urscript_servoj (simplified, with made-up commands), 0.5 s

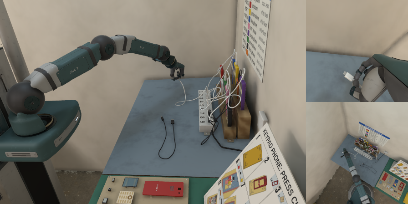R joints -53 70 46 24 12, 518 652 52, -6 13 -99, 72 69 5, 0, tips 17 37 106, 20 51 108, 7 45 66. Torso joints 624. Base. Camera 611 -655 606, -17 87 -46, 99 13 -11
servoj([-0.9312, 1.2168, 0.7972, 0.4239, 0.2130])
rq_move(255)
set_thumb([0.017, 0.037, 0.106])
set_index([0.020, 0.051, 0.108])
set_middle([0.007, 0.045, 0.066])
set_torso([0.624])
set_base([0.000, 0.000, 0.0000])

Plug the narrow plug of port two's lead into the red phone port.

servoj([-0.8748, 1.1328, 0.9006, 0.2288, -0.1616])
set_thumb([0.019, 0.048, 0.101])
set_index([0.021, 0.042, 0.102])
set_middle([0.007, 0.045, 0.064])
set_base([0.000, 0.000, -0.0005])
